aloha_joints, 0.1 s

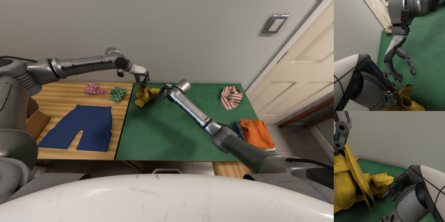R joints 32 11 -37 89 25 -61 56, 671 44 879, -10 53 -84, 99 7 -8, 38, tips 14 24 134, 25 78 136, 7 78 135, -11 78 131. L joints 68 56 -75 99 94 -44 -20, 671 151 988, 0 0 -100, -34 94 0, 0, tips 17 -41 135, 26 -54 136, 4 -54 136, -11 -51 131. Torso joints 812. Base. Head 0 56. Camera 128 1 1498, 55 0 -83, 0 -100 0
[1.191, 0.978, -1.302, 1.727, 1.649, -0.760, -0.341, 0.00, 0.017, -0.041, 0.135, 0.026, -0.054, 0.136, 0.004, -0.054, 0.136, -0.011, -0.051, 0.131, 0.554, 0.192, -0.652, 1.550, 0.430, -1.061, 0.982, 0.37, 0.014, 0.024, 0.134, 0.025, 0.078, 0.136, 0.007, 0.078, 0.135, -0.011, 0.078, 0.131, 0.812, 0.000, 0.000, 0.000, 0.002, 0.978]

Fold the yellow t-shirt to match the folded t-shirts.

[1.193, 0.979, -1.301, 1.729, 1.649, -0.761, -0.339, 0.00, 0.022, -0.081, 0.114, 0.019, -0.032, 0.124, 0.006, -0.040, 0.128, -0.011, -0.052, 0.131, 0.536, 0.168, -0.714, 1.539, 0.281, -1.003, 1.156, 0.37, 0.014, 0.024, 0.134, 0.025, 0.077, 0.136, 0.007, 0.077, 0.135, -0.011, 0.078, 0.131, 0.811, 0.000, 0.000, 0.000, 0.003, 0.978]
